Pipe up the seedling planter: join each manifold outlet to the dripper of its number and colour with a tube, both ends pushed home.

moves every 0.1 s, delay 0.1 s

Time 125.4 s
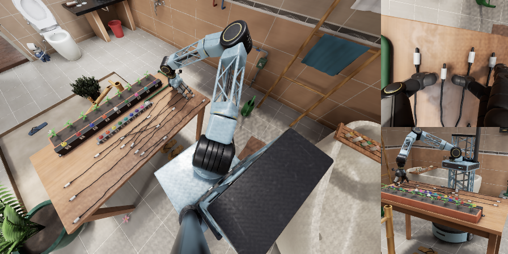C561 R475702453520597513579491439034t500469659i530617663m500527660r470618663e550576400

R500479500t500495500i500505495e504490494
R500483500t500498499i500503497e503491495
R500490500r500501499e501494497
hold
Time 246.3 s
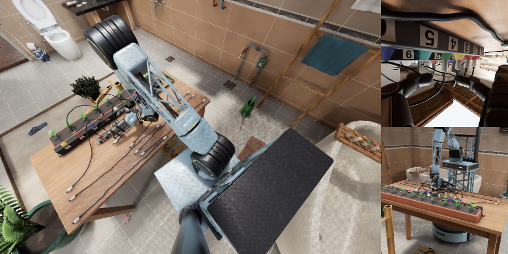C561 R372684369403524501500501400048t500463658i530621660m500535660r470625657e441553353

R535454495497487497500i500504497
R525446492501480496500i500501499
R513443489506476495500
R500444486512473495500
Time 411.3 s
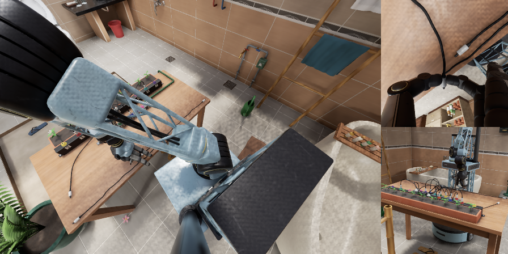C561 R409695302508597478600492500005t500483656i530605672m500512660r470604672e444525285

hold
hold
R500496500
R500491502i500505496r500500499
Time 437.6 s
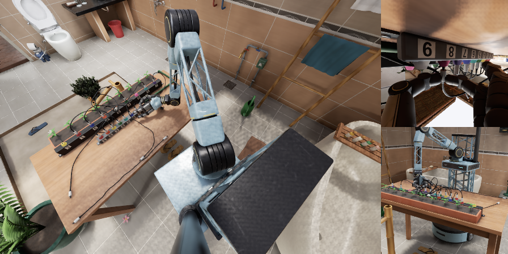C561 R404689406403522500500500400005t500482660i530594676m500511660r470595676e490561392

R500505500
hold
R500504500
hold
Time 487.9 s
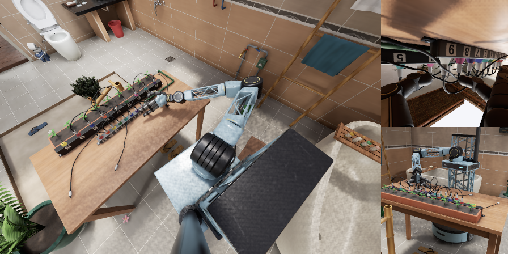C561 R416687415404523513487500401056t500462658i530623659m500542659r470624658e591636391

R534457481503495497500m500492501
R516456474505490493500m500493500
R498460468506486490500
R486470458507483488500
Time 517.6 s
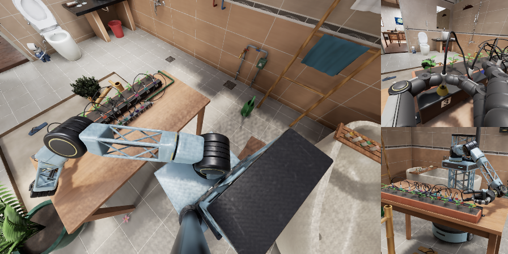C561 R296683327469510595595498531005t500484658i530595677m500511661r470594676e398602297

R501506500
hold
hold
hold
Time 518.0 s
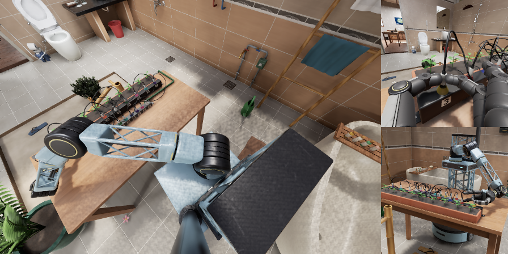C561 R296684327469510595595498531004t500484658i530595677m500511661r470594676e398602296

R501502501t500513492m500480487
R501501501t500501500m500499500
R501500501t500499500m500500501
R500499501m500501500
R500495501t500499499
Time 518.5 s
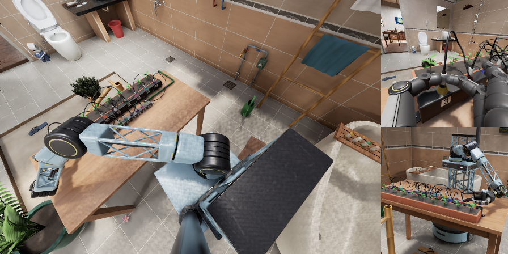C561 R296684327469510595595498531006t500483659i530595677m500512662r470594676e398602297

R499491502499500501500t500499499m500501499e502493505
R499488502t500495499i500502499m500505499r500502499e501494506
R499490503t500491500i500516491m500511499r500515492
R499495501i500522487r500517491
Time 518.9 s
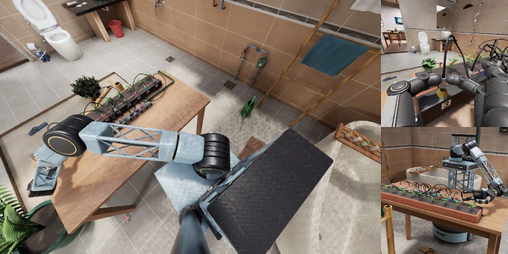C561 R296681327469511595595499531010t500481658i530595677m500514661r470594676e398600298

Rt500497500i500522486m500505500r500517490
Rt500501500i500515489r500515489
Ri500509492m500499500r500513490
Rt500504500i500506494m500498500r500511491
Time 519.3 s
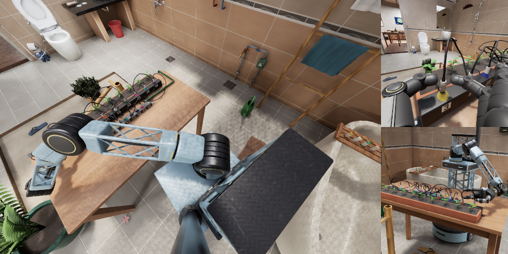C561 R295680328469511595595499531024t500475658i530618662m500522660r470613666e399599298

R500500500t500506500m500495500
Rt500505500m500495500
Rm500495500
R500500500t500503500i500501500m500495500
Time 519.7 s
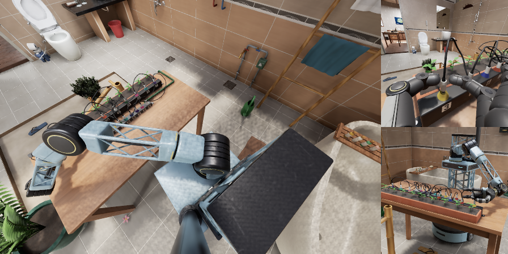C561 R295680328469511595595499531015t500480658i530624657m500518660r470624657e399599298

Rt500503500m500495500
Rt500503500m500495500
Rt500504500m500495500
Rt500504500m500495500
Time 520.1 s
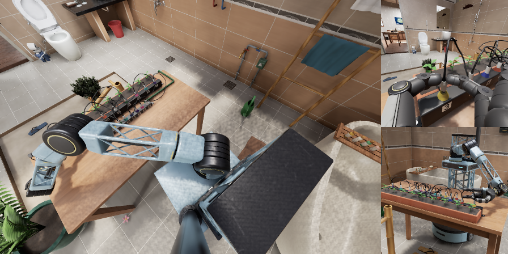C561 R295680328469511595595499531007t500483658i530626656m500513660r470624657e399599298

Rt500504500m500495500
Rt500503497i500499501m500493495r500499501
Rt500510494i500496503m500484490r500497503
Rt500507495i500495504m500487492r500496503
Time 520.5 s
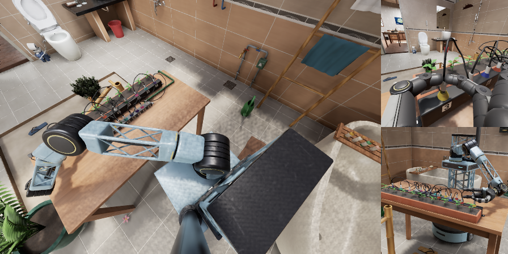C561 R295680327469511594595499531002t500485659i530625657m500510661r470624657e399599298

Rt500505498i500496504m500492497r500495504
Rt500504498i500494505m500494497r500495504
Rt500503498i500495504m500495498r500498502
Rt500504498i500497502r500498502
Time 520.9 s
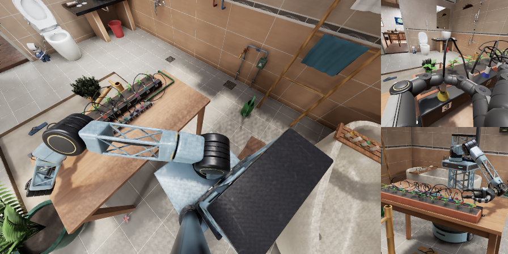C561 R295680328469511594595499531000t500485658i530620661m500508660r470619661e399599298

Ri500499501r500497502
Ri500499500
R501500498
R502501497
R502504497
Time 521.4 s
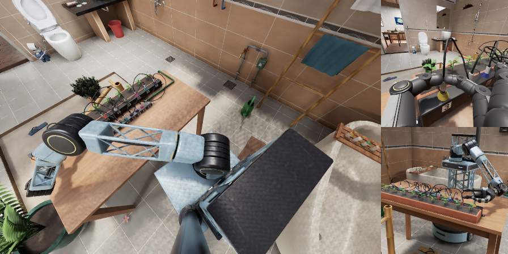C561 R295680327469511595595499531000t500485658i530615665m500509660r470615664e399599298

R502507499i500501500r500501500
R501510499i500502499
R501512499m500494497
R501515499t500505497m500493496
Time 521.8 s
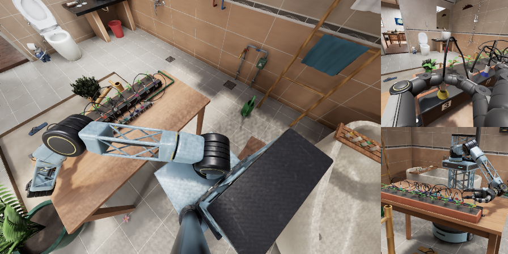C561 R295680327469510595595499531001t500484659i530616664m500509660r470616664e398600297

R501517499t500506497m500492496
R501519498t500506496i500499501
R501518499t500507496m500491495r500499501
R500513499i500498501m500490495
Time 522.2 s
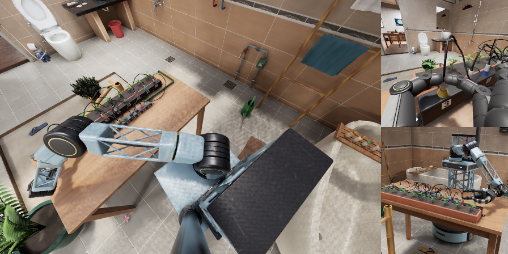C561 R295682327469510595595500531001t500485659i530616664m500509660r470616664e397601297

R500508499
R500507499t500508495i500499501m500488494r500498501
hold
Rt500509495i500499501m500487493
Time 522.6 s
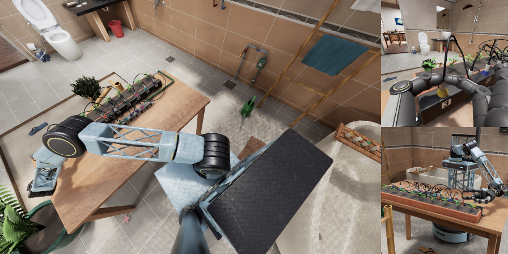C561 R295682327469510595595499531001t500485659i530615665m500509660r470615665e398600297

Rt500509494i500498501m500486492r500499501
hold
R500503500t500510494i500498501m500485491r500498501e500501503
R501500501e500499504
R501498501t500511493m500483490r500498501
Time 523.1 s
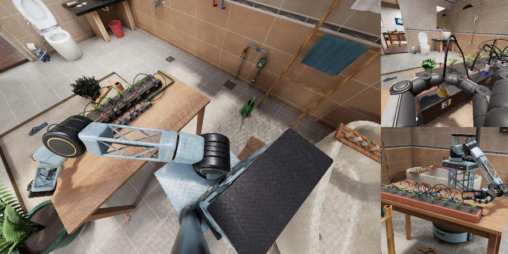C561 R296682327469510595595499531001t500485659i530613666m500509660r470613666e398600297

R501497501
Rt500512492i500498501m500482489r500499501
R500497500
Rt500514492i500498502m500481488r500498501
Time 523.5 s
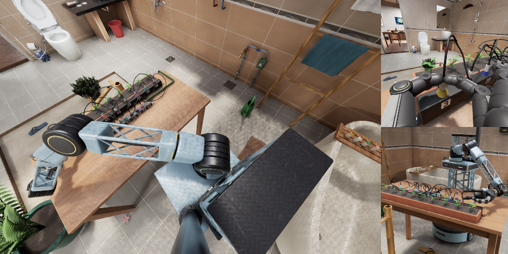C561 R296682327469511594595499531000t500485659i530611667m500508660r470611667e399600298

Rt500514491i500498502m500480487r500498502
Rt500513492i500497502m500481488r500497502
R501498500t500501502i500502499m500494501r500502499
R501499500t500473515i500510492m500524514r500510493
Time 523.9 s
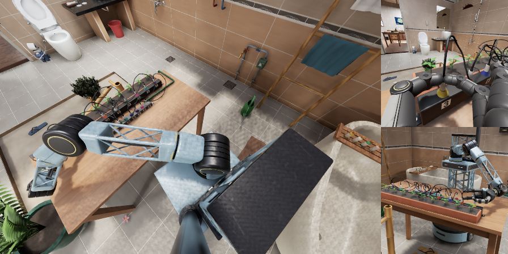C561 R296682327469511594595499531000t500485659i530608669m500508660r470609669e399600297

R501499500t500455516i500515488m500554517r500515489
R500499502t500448513i500513490m500557513r500513490
R501498500t500463505i500508494m500541505
R502494495t500481501m500517500r500503497
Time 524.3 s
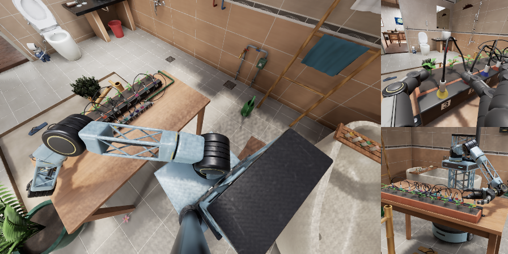C561 R296681327469511595595499531090t500444676i530624658m500557678r470623659e399599297

R505487484m500505500
R509480473r500502498e503484491
R513468462t500500499r500504497e505476487
R515458459e507469485
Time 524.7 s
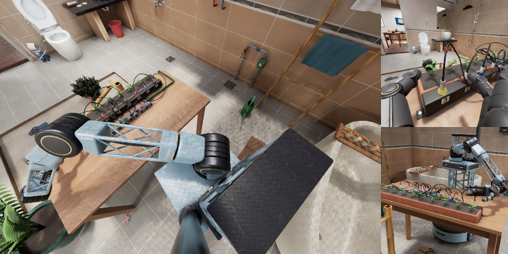C561 R299674319469511594595499531111t500432676i530625657m500566678r470622660e399595295

R513446465r500502498e510462487
R513442473e513459492
R521446474e516458493
R531457467e517460488
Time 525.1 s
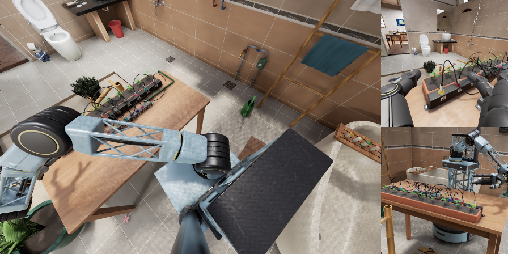C561 R304653305469511594595499532112t500432676i530625657m500566678r470625657e404580291

R540473460e518462470
R544487457e519466458
R547497454
R547503455
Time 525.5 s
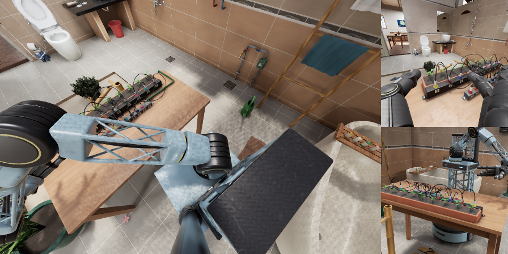C561 R321643289468511594595499532112t500432676i530625657m500566678r470625657e412563281

R537509465e506494475
R526512475e505498474
R513509487e503500481
hold
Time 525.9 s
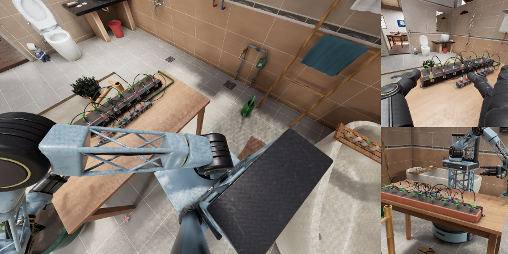C561 R335646275468510594595499532112t500432676i530625657m500567678r470625657e416558270

hold
hold
hold
hold
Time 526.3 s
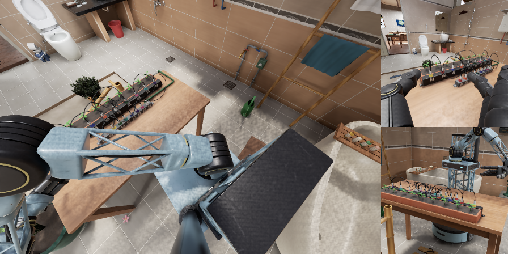C561 R335647275469511595595499531112t500432676i530625657m500567678r470625657e416559268

hold
hold
hold
hold
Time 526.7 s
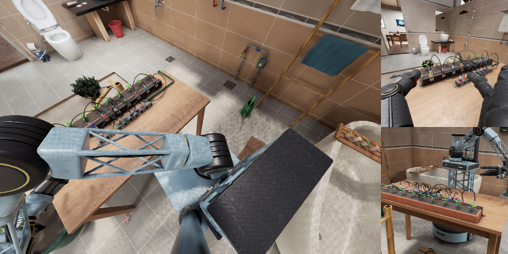C561 R335647275469511595595499531112t500432676i530625657m500567678r470625657e416559268

hold
hold
hold
hold
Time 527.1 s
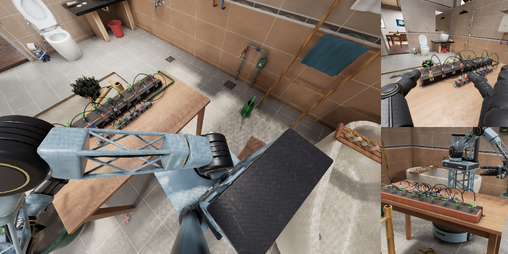C561 R335647275469511595595499531112t500432676i530625657m500567678r470625657e416559268

done
